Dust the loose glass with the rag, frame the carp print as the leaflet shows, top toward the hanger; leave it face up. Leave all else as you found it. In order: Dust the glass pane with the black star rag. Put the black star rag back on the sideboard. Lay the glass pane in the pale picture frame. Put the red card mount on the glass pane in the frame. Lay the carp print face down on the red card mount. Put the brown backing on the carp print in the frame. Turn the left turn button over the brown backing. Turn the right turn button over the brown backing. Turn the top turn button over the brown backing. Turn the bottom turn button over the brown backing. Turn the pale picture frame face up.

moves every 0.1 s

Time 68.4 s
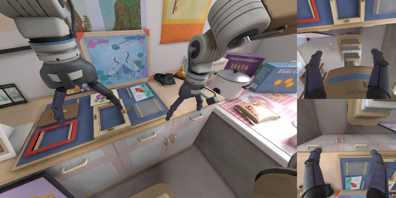C540 R537578318500600500406500465126t500426646i500574647e589495303 L462555297500600500594500535126t500575646i500426647e433485246 E480540

R499499499 L499499498
E510499
E535496
R500498498 E569493
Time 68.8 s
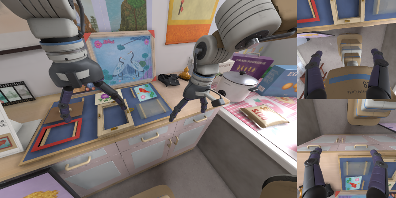C540 R543578315500600500404500472126t500426646i500574647e594496296 L467555299500600500596500528126t500575646i500426647e435485251 E484539

E600490
E619488
E621487
L499499499 E604489
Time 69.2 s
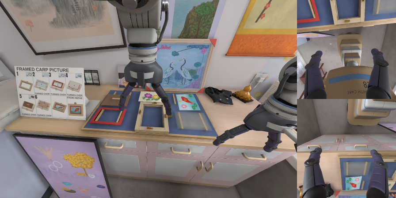C537 R578579286500600500402500519126t500426646i500574647e614496246 L503556307500600500598500481126t500575646i500426647e452486279 E511537

E572492
hold
hold
hold
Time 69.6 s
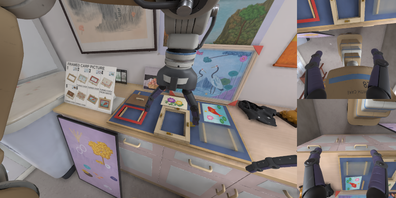C536 R587580271500600500407500537126t500426646i500574647e616497225 L517557306500600500593500463126t500575646i500426647e462486287 E522535

hold
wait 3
E488505
E461514
E428526
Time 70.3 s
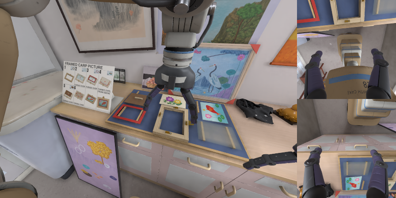C537 R586579274500600500406500533126t500426646i500574647e616497230 L514556306500600500594500467126t500575646i500426647e460486286 E519536

E403535
E395538
E409533
E440522
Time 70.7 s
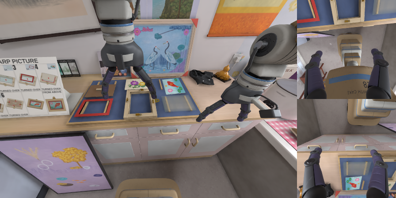C545 R561576305500600500400500493126t500426646i500574647e606494275 L483553306500600500600500507126t500575646i500426647e441483266 E496545

hold
hold
hold
hold
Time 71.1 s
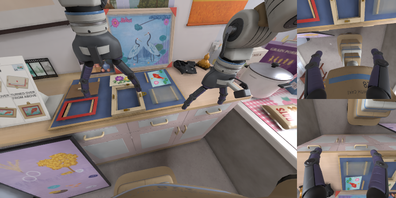C547 R553576311500600500401500483126t500426646i500574647e601493286 L475553304500600500599500517126t500575646i500426647e437482259 E490547

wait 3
Lt500505498i500495498
Lt500514492i500486493
Lt500522485i500478487
Lt500521483i500477484
